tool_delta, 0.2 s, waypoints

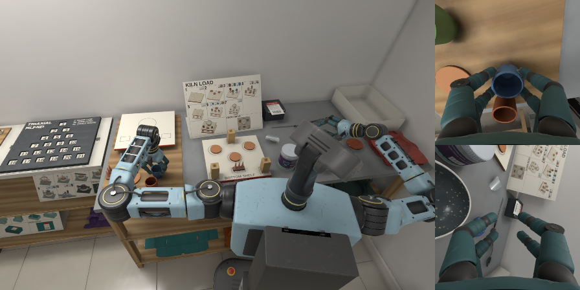R 506 733 834, -58 50 64, -33 -87 37, 32, tips 18 -24 131, 19 24 131, -19 25 131, -19 -24 131. L -259 861 680, 0 100 0, 99 0 -10, 35, tips 19 26 131, 19 -25 131, -19 -25 131, -19 26 131. Base. Camera 918, 1 72 70, 100 -2 0

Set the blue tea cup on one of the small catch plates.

R500500500500500500499i500500500m500501500r500500500 L500500499500500500483t500491497i500514495m500514495r500486496 B500500500
